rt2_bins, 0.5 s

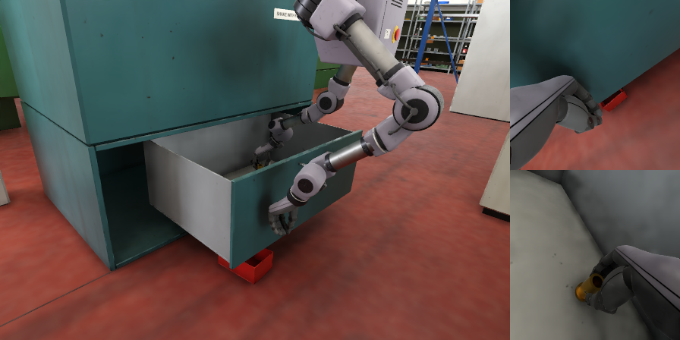R 472 -230 206, -3 4 -100, 87 50 -1, 26, tips 14 28 124, 23 70 126, 5 69 125, -12 62 122, -31 63 109. L 45 256 278, -17 2 -99, -98 14 17, 0, tips 15 -43 124, 21 -53 125, 5 -50 125, -11 -51 122, -29 -52 109. Base. Camera -327 1006 858, 51 -75 -41, -81 -58 5

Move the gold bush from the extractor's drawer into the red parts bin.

0 115 129 162 128 128 128 224 128 128 128 128 128 128 128 128 128 128 128 128 128 128 128 128 128 128 128 128 128 255 128 128 128 128 128 128 128 128 128 128 128 128 128 128 128 128 128 128
